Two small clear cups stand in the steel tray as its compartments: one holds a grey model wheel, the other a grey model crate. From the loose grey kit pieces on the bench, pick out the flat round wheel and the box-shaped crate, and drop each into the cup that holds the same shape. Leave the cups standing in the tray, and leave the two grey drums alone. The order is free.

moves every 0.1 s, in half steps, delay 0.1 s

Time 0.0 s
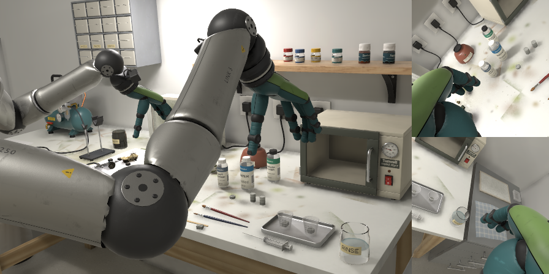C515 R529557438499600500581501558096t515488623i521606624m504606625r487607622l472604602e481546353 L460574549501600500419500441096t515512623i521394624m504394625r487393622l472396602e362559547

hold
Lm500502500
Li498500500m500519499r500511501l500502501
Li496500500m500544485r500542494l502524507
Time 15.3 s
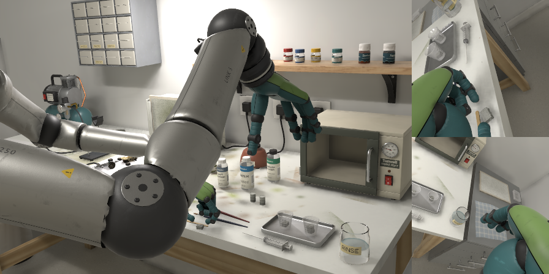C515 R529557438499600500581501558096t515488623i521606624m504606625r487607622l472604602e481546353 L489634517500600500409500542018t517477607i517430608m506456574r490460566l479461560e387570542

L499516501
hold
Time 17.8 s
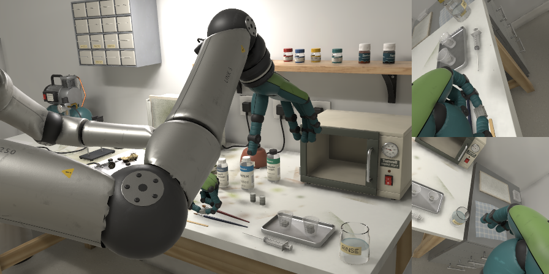C515 R529557438499600500581501558096t515488623i521606624m504606625r487607622l472604602e481546353 L496622516500600500406500535005t517468607i518440609m506456564r490459558l478459552e391568543

L596478485500470500500
L603490484500470500500
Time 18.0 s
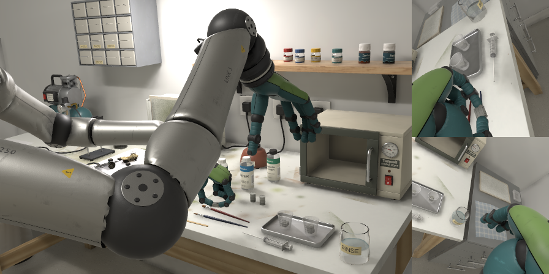C515 R529557438499600500581501558096t515488623i521606624m504606625r487607622l472604602e481546353 L506619514500600500403500524006t517468607i518440609m506455564r490458558l478459552e400571539

L603496484501468501500
L602498485503468500500
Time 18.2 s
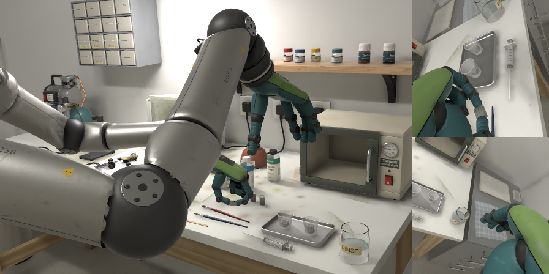C515 R529557438499600500581501558096t515488623i521606624m504606625r487607622l472604602e481546353 L517619513499600499401499513006t517468607i518440609m506455564r490458557l478459552e411574533

L603496487503468497500
L602498485501468499500
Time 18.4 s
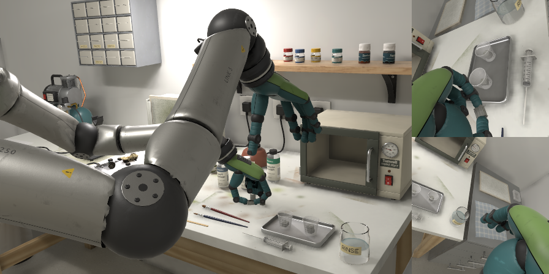C515 R529557438499600500581501558096t515488623i521606624m504606625r487607622l472604602e481546353 L528618511500600500400500501006t517468607i518440609m506455564r490458557l478459552e421575526

L590504485501472499500
L575514490501478499500
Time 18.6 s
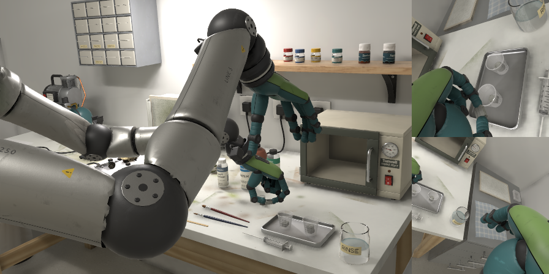C515 R529557438499600500581501558096t515488623i521606624m504606625r487607622l472604602e481546353 L538619510499600499401499490006t517468607i518440609m506455564r490458557l478459552e430574518

L545524494501486499500
L516530499
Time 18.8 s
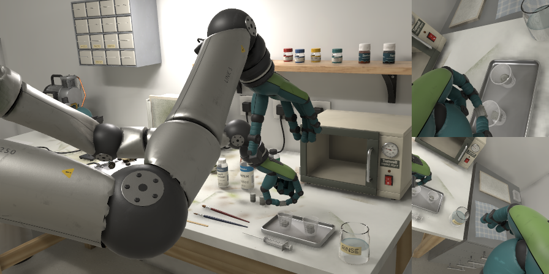C515 R529557438499600500581501558096t515488623i521606624m504606625r487607622l472604602e481546353 L544621509499600499401499484006t517468607i518440609m506455564r490458557l478459552e435573513

L501522501
L499510501
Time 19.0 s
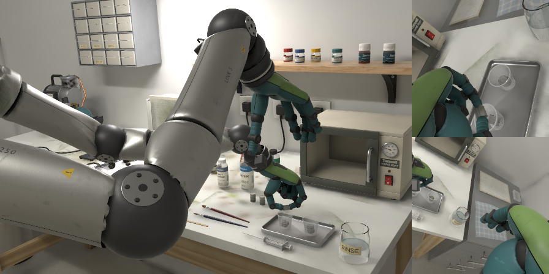C515 R529557438499600500581501558096t515488623i521606624m504606625r487607622l472604602e481546353 L544623509500600499401500484006t517468607i518440609m506455564r490458557l478459552e436573513

L499502499501500499500
hold
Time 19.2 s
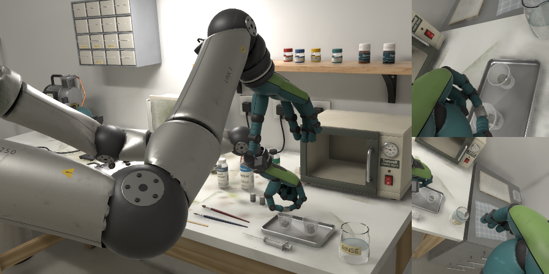C515 R529557438499600500581501558096t515488623i521606624m504606625r487607622l472604602e481546353 L544624509500600500401500484006t517468607i518440609m506455564r490458557l478459552e435573513

hold
Lt500498499i500504498r500499500
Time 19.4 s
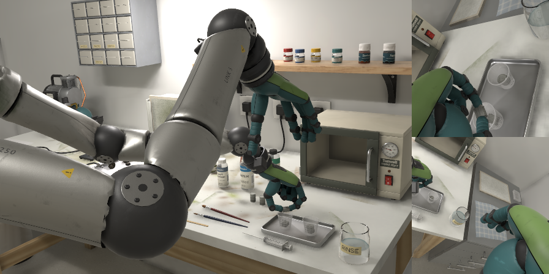C515 R529557438499600500581501558096t515488623i521606624m504606625r487607622l472604602e481546353 L544624509500600500401500484006t517468607i518440609m506455564r490458557l478459552e435573513

Lt500499499i500502499r500499500
Lt500501500i500499500r500501500
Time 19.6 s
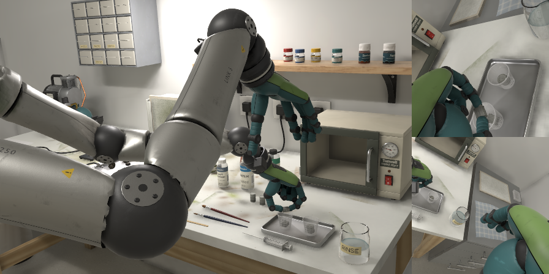C515 R529557438499600500581501558096t515488623i521606624m504606625r487607622l472604602e481546353 L544624509500600500401500484006t517468607i518440609m506455564r490458557l478459552e435573513

Lt500502500i500499500r500501500
Lt500503501i500498500
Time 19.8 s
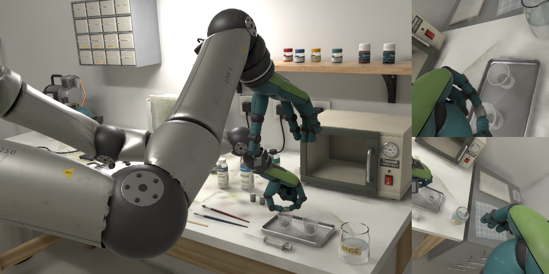C515 R529557438499600500581501558096t515488623i521606624m504606625r487607622l472604602e481546353 L544624509500600500401500484007t517469607i518439609m506455564r490459558l478459552e435573513

Lt500503501i500498500
Lt500505500i500493500m500500502r500500501l500500501
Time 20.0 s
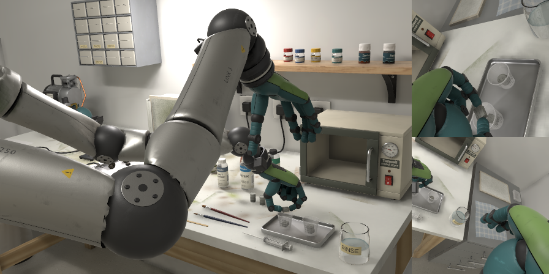C515 R529557438499600500581501558096t515488623i521606624m504606625r487607622l472604602e481546353 L544624509500600500401500484010t517471608i518437609m506455564r490459558l478459552e435573513

Lt499509500i499489499m500501505r500501504l501502503
Lt497512501i498486499m500501507l501503503
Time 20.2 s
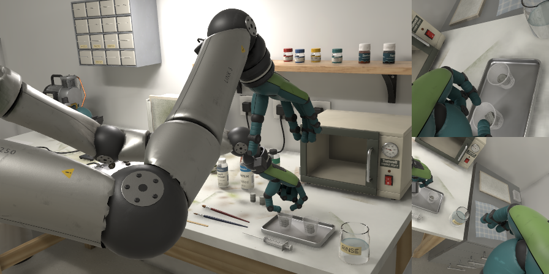C515 R529557438499600500581501558096t515488623i521606624m504606625r487607622l472604602e481546353 L544624509500600500401500484017t517476607i518431609m506456566r490459559l478459553e435573513

Lt498509500m500501507l501501505
Lt499504499i499495499r500500502
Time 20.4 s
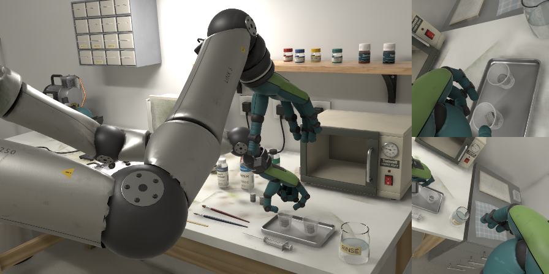C515 R529557438499600500581501558096t515488623i521606624m504606625r487607622l472604602e481546353 L544624509500600500401500484028t515483608i516423608m506456571r490460561l479461556e435573513

Lt501501499m500500503r500500502
Lr500500502l500500502
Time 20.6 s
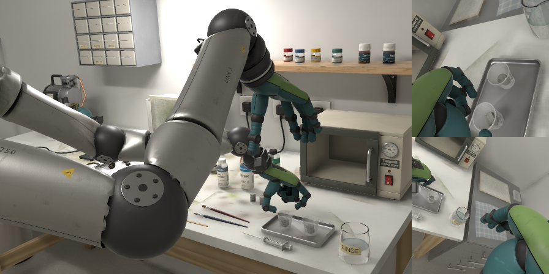C515 R529557438499600500581501558096t515488623i521606624m504606625r487607622l472604602e481546353 L544624509500600500401500484030t516484607i516422607m506456574r490460564l479461559e435573513

Lr500500502
Lr500500502
L500498500r500500502l500500501
L500496500
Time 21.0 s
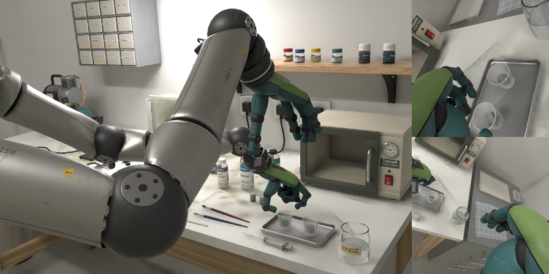C515 R529557438499600500581501558096t515488623i521606624m504606625r487607622l472604602e481546353 L544624509500600500401500484030t516484607i516422607m506456574r490460565l479461559e435573513

L501482501
L500464500
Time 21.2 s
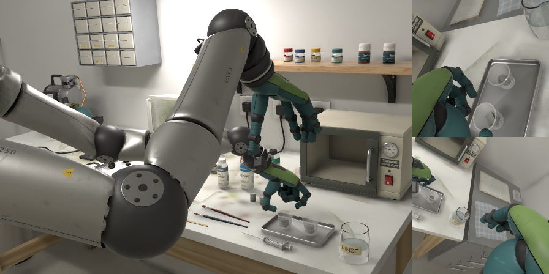C515 R529557438499600500581501558096t515488623i521606624m504606625r487607622l472604602e481546353 L544622509500600500401500484030t516484607i516422607m506456574r490460566l479461560e435573513

L494438500
L487418499
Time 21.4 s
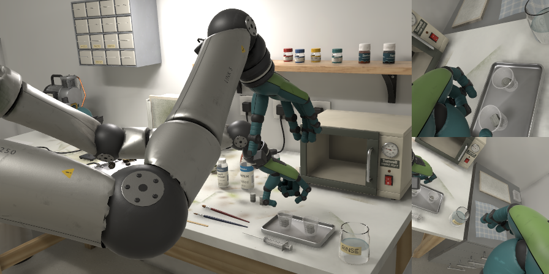C515 R529557438499600500581501558096t515488623i521606624m504606625r487607622l472604602e481546353 L543616509500600500401500484030t516484607i516422607m506456574r490460566l479461560e435572515

L476410496e489480534
L463418495
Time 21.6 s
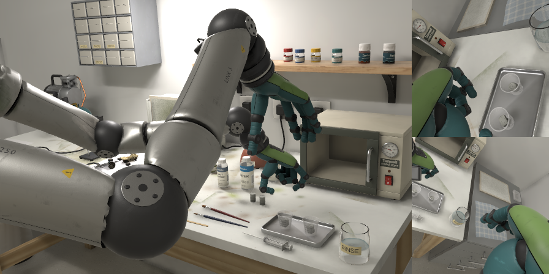C515 R529557438499600500581501559096t515488623i521606624m504606625r487607622l472604602e481546353 L541606509501600500401501484030t516484607i516422607m506456574r490460566l479461560e434570518

L465438496
L475460494
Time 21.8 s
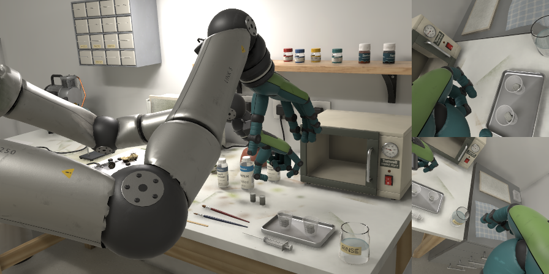C515 R529557438499600500581501559096t515488623i521606624m504606625r487607622l472604602e481546353 L537599508501600500401501484030t516484607i516422607m506456574r490460566l479461560e431569522

L487482496
hold
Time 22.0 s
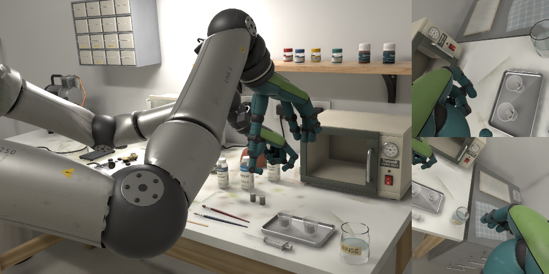C515 R529557438499600500581501558096t515488623i521606624m504606625r487607622l472604602e481546353 L535596508501600500401501484030t516484607i516422607m506456574r490460566l479461560e431569523

hold
hold
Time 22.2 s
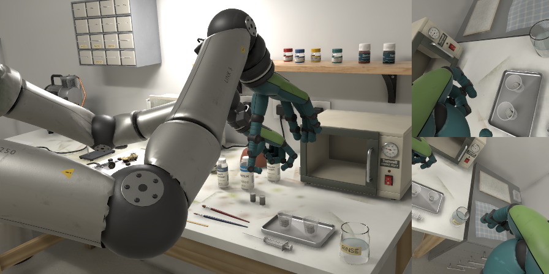C515 R529557438499600500581501558096t515488623i521606624m504606625r487607622l472604602e481546353 L535596508500600500401500484030t516484607i516422607m506456574r490460566l479461560e431569523

hold
hold
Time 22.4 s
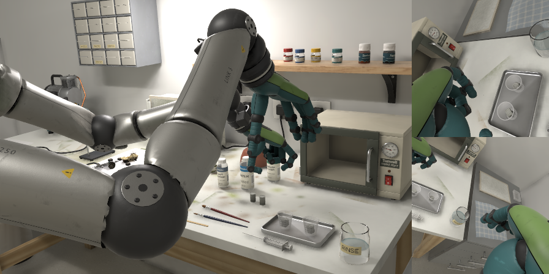C515 R529557438499600500581501558096t515488623i521606624m504606625r487607622l472604602e481546353 L535596508500600500401500484030t516484607i516422607m506456574r490460566l479461560e431569523

hold
hold
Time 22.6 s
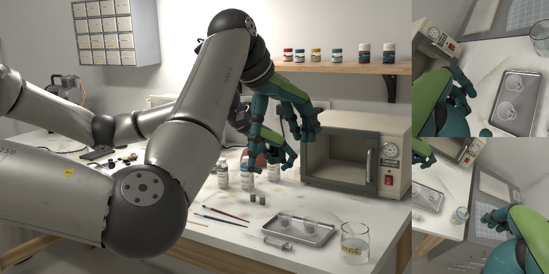C515 R529557438499600500581501558096t515488623i521606624m504606625r487607622l472604602e481546353 L535596508500600500401500484030t516484607i516422607m506456574r490460566l479461560e431569523

hold
hold
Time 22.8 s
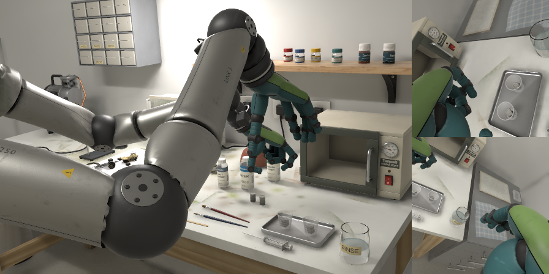C515 R529557438499600500581501558096t515488623i521606624m504606625r487607622l472604602e481546353 L535596508500600500401500484030t516484607i516422607m506456574r490460566l479461560e431569523

done
